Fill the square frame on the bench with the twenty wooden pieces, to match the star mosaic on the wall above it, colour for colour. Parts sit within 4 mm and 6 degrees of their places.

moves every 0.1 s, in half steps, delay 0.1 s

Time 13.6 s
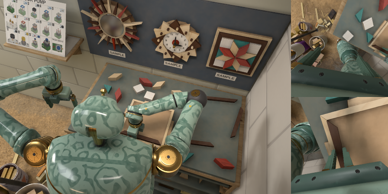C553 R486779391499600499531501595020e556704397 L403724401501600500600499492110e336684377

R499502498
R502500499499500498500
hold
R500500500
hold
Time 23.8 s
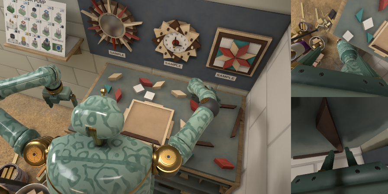C553 R612778446577563490512501599034e570707388 L403724401501600500600499492110e336684377

R497496499501500509500
R497496499503500512500
R496496500503500517500
R494498501502500520500
R493500500503500521500
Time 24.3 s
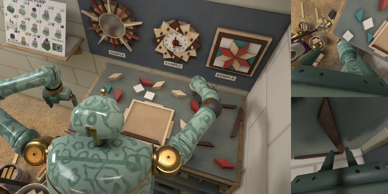C553 R611777446568573491512501599034e573706386 L403724401501600500600499492110e336684377

R491502501503500526500
R491502501504500530500
R491502501505500532500
R490502499505500536500
R488502500505500536500
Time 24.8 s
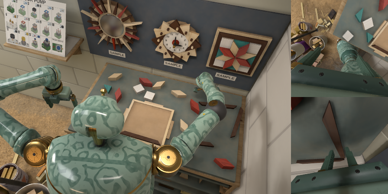C553 R609778446549587493512501599034e577706381 L403724401501600500600499492110e336684377

R488502500505500536500
R487502501506500534500
R488500500505500532500
R491500501503500529500
R491502501502500524500
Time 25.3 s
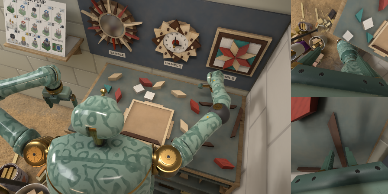C553 R606779446517599497512501599034e578708380 L403724401501600500600499492110e336684377

R491502501503500521500
R493502500504500519500
R495500499504500514500
R496500500502500511500
R497500499500500507500
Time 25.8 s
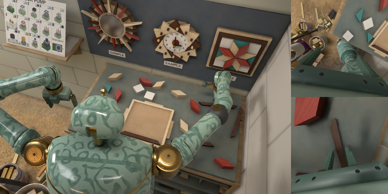C553 R604779447502600500512500599034e578710380 L403724401501600500600499492110e336684377

hold
hold
hold
hold
R497506499501500502500
R497514499
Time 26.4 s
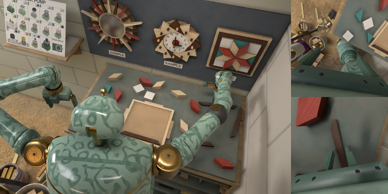C553 R603780447499600500512500599034e577711381 L403724401501600500600499492110e336684377

R499518498
R500516500
R500510500
R500504500
hold
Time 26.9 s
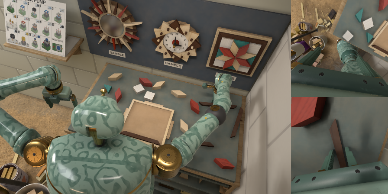C553 R603783447499600500512500599034e577713381 L403724401501600500600499492110e336684377

hold
R499500498500500500466
hold
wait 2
R500496500
R500488500
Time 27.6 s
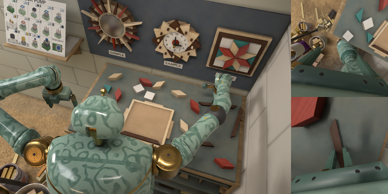C553 R603783447499600500512500599020e577713381 L403724401501600500600499492110e336684377

R499476498
R495454499500502500500
R487438498
R467442496500502500500
R444458495500502500500
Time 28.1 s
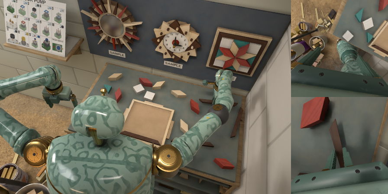C553 R601773447500600500513500599020e580706378 L403724401501600500600499492110e336684377

R421476495500504500500
R404490493498506501500
R392496493498506501500
R390498494500506500500
R388500493501506502500
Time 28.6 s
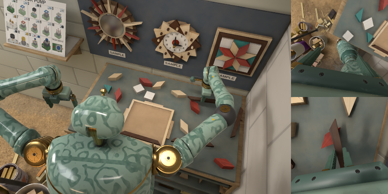C553 R578769445500600500517500598020e582701374 L403724401501600500600499492110e336684377

R389500492499506503500
R390498494499506503500
R389500495500506500500
R389500492500506500500
R389500492
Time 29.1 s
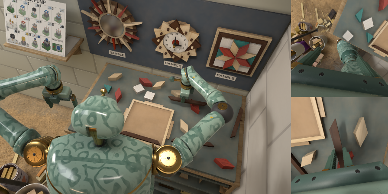C553 R546769444500600500524500597020e578701380 L403724401501600500600499492110e336684377

R390498494499506503500
R390500494500506500500
R390504494500506500500
R392510493500506500500
R402524494
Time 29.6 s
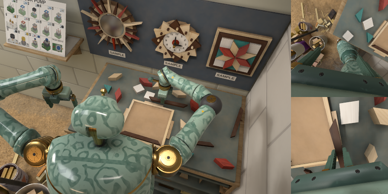C553 R517770442500600499529500596020e566702391 L403724401501600500600499492110e336684377

R418536494501504502500
R442536496
R465526499501502502500
R486512499
hold
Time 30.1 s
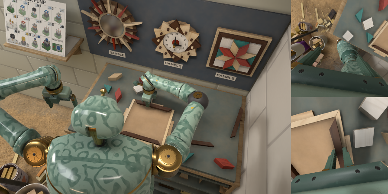C553 R503777442500600500531501595020e558707396 L403724401501600500600499492110e336684377

hold
hold
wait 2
R500502500
R500504500
R499508498
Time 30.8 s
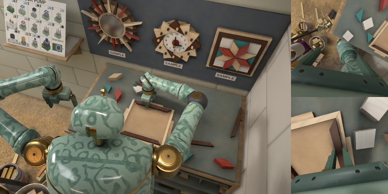C553 R503778442500600500531500595020e558707396 L403724401501600500600499492110e336684377

R499510498
R500508500
R501504502
R501504502
hold
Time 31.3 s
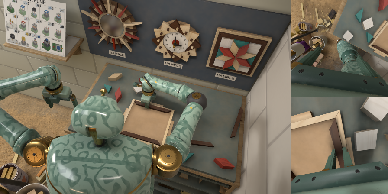C553 R503780442499600500531501595020e557708396 L403724401501600500600499492110e336684377

hold
hold
R499500498500500500510
hold
hold
hold
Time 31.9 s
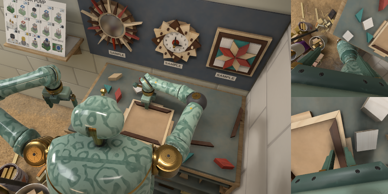C553 R503780442499600500531501595030e557708396 L403724401501600500600499492110e336684377

R502492499
R502482499
R510468497
R526458492499502498500
R550462487499502494500
R577478481498502492500
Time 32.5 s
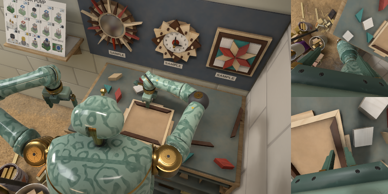C553 R509773440501600499532500595030e561703394 L403724401501600500600499492110e336684377

R596492475497504490520
R606498471495504491500
R610498471497504490500
R613498472496504489500
R613500472496504489500
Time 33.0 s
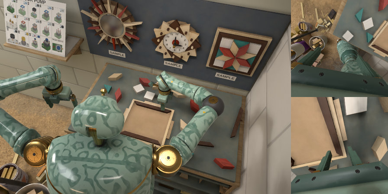C553 R533772434509600497534500594050e576700381 L403724401501600500600499492110e336684377

R612500470494504490500
R612498470496504489500
R613498472496504489500
R613498472496506489500
R613498472496506489500
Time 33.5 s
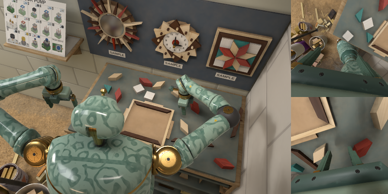C553 R563772427517598492538501593050e587699367 L403724401501600500600499492110e336684377

R613498472496504489500
R612498470496504489500
R612498470496504489500e517496465
R613498472496504489500e513502467
R613498472495504487500e513512470
